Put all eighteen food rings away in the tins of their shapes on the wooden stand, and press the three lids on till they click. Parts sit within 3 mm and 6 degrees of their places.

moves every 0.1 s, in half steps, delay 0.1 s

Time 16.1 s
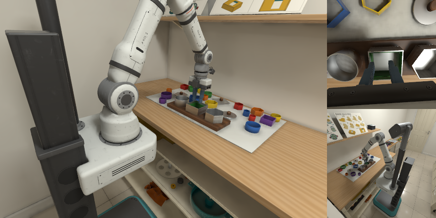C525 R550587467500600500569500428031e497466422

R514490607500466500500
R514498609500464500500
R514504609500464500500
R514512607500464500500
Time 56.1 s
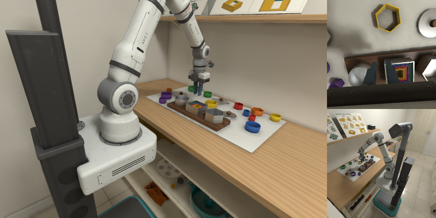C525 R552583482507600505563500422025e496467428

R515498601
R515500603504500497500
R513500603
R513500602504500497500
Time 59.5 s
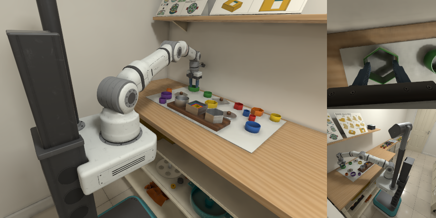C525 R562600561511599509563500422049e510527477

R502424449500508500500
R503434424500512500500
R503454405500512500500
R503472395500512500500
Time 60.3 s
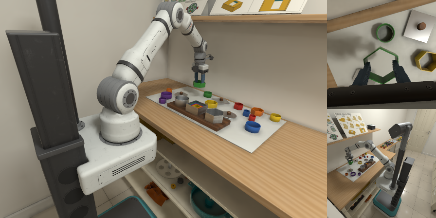C525 R564581525512599507549500413049e506489454

R504498391500514500500
R502498391500514500500
R504498391498514500500
R505500393498514500500
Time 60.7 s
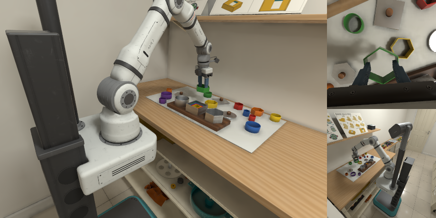C525 R565581501513599506540500408049e504477440

R505500393498512500500
R504498391500512500500
R504498391500514500500
R504500391498514500500
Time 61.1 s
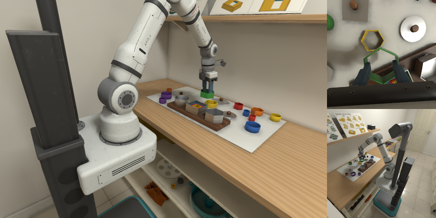C525 R566581477514599505531501405049e501469428

R505500393498512500500
R505500393498512500500
R503500397500512500500
R504504409500510500500
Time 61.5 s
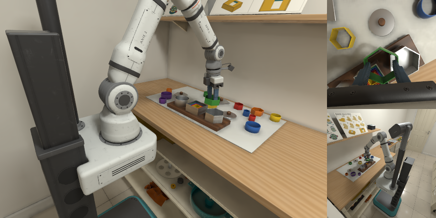C525 R567581454514599503521500402049e498465416

R503506426498506500500
R501510455498504500500
R500514482
R501512494
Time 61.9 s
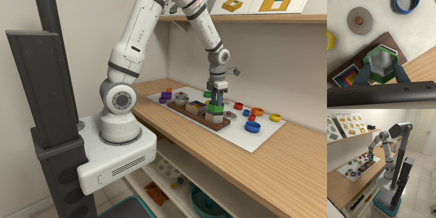C525 R567583440514599503517500401049e497463410

hold
hold
hold
hold
R500504502
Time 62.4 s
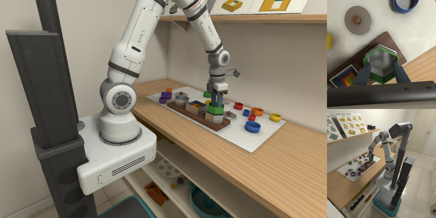C525 R567584440514599502517500401049e498463410

R498508502
R498512500
R500516500
R500526500
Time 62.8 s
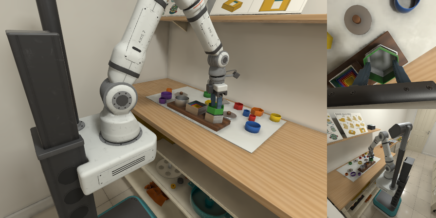C525 R567586440514599502517500401049e499464411

R500534500
R500536500
R500534498
R500524500
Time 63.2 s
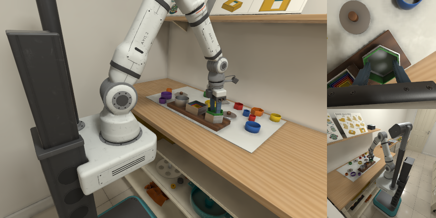C525 R567593440514599502517500401049e503466413

R500514500
R498506500
hold
hold
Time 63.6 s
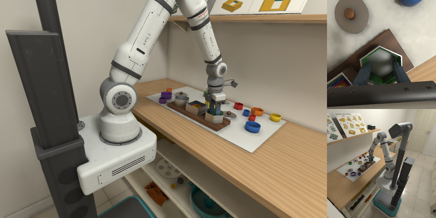C525 R567596440514599502517500401049e506467414

R500502500500500500497
hold
R500502500500500500497
hold
R500496500500500500484
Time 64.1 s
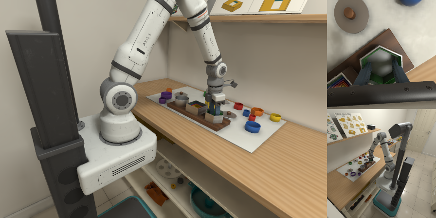C525 R567597440514599502517500401046e506467414

R500480500
R500462502
R503454516500502502500
R507456535500506502500
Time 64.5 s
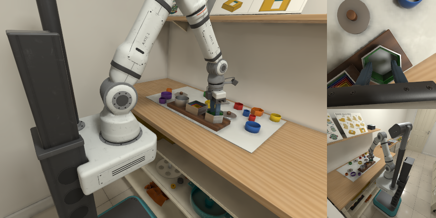C525 R567592440514599502517500401038e503466413

R513466563499514504500
R517478584498520509500
R520490596500522510500
R520496598500524510500
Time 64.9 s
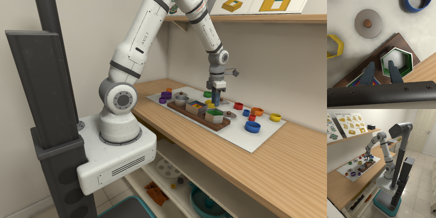C525 R570585453510599500508500400030e503467417

R520500596500524510500
R520506598502524508500
R519514594502524508500
R518522588503522505500
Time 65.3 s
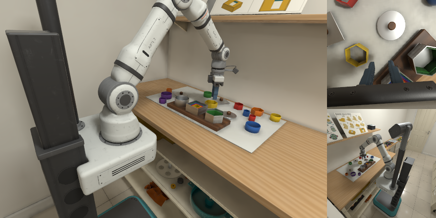C525 R574585474503600499489499401030e510475429

R514534569502518502500
R509540545502514500500
R503534524502508500500
R502526508
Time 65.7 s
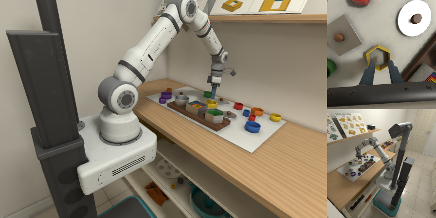C525 R577591490500600500475500403030e517485439

hold
R500504498
hold
hold
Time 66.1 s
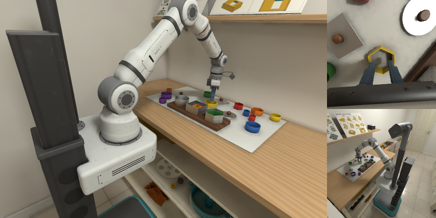C525 R577595491500600500474500403030e518487440

R500506500
R500514498
R500522498
R500526500
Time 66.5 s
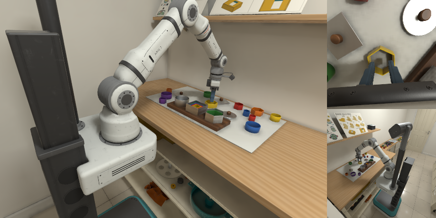C525 R577597491500600500474500403030e518487441

R500522500
R500514500500500500514
R500506498
hold
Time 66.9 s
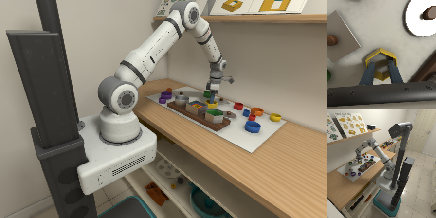C525 R578601491500600500474500403032e520489442

R498502500
hold
hold
R500502500
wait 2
R500478500
R499452494
